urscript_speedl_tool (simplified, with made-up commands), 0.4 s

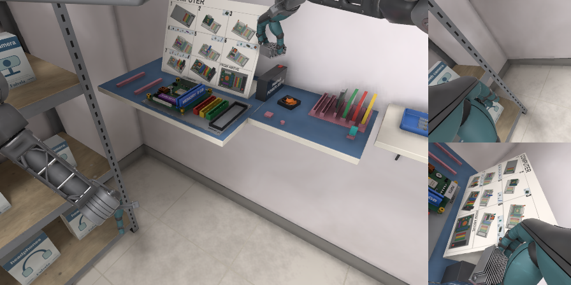R 180 288 810, 25 96 15, -52 1 86, 51, tips 15 13 125, 23 79 125, 6 79 125, -10 42 56. L -306 732 498, 0 100 -1, 34 -1 -94, 96, tips 15 12 123, 21 -106 124, 4 -106 125, -13 -107 122. Camera 1364, 0 64 77, 100 0 0

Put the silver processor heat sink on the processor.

right: speedl(in_tool([0.196, 0.094, -0.092, 0.23, -0.01, 0.75]), a=5)
right: rq_move(158)
right: set_thumb([-0.003, 0.001, -0.002])
right: set_index([0.000, 0.000, 0.000])
right: set_middle([0.000, 0.000, 0.000])
right: set_ring([0.000, 0.003, -0.003])
left: speedl(in_tool([0.000, 0.000, 0.000, 0.00, 0.00, 0.00]), a=5)
left: rq_move(0)
left: set_thumb([0.000, 0.000, 0.000])
left: set_index([0.000, 0.000, 0.000])
left: set_middle([0.000, 0.000, 0.000])
left: set_ring([0.000, 0.000, 0.000])
